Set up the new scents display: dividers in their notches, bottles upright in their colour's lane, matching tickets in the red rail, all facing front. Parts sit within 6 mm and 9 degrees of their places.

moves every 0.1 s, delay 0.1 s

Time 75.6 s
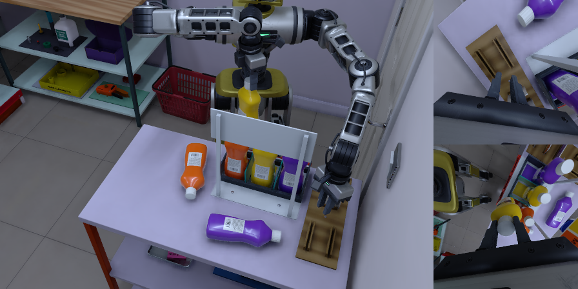C546 R526694502506600503537501407033e452647512 L578750427491599489457506590019e609682499

R518498490500481499500
R517498489500482499500e519502493
R516500488500482500500
R516502487500481500500
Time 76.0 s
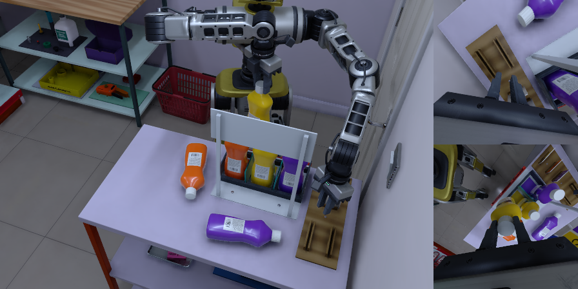C546 R534694497505600505562501421033e461649507 L578750427491599489457506590019e609682499

R516503487500481499500
R515506487500482499500
R513510488500483500500
R509515491500488500500
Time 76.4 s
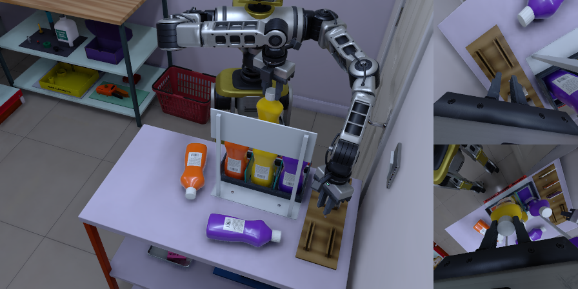C546 R541697491504600506581500442033e469652504 L578750427491599489457506590019e609682499

R505517495500494500500
R501511498
R500504500500499500500
hold
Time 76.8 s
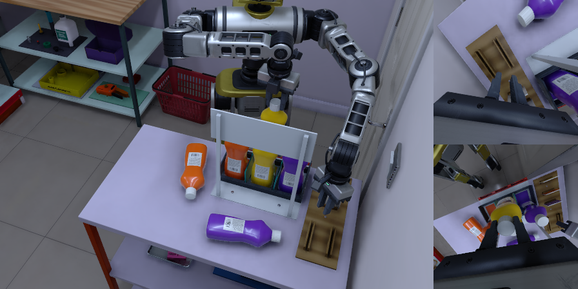C546 R544704488504600507588500452033e472657502 L578750427491599489457506590019e609682499

hold
hold
R499504501499500501500
R499512501498500501500
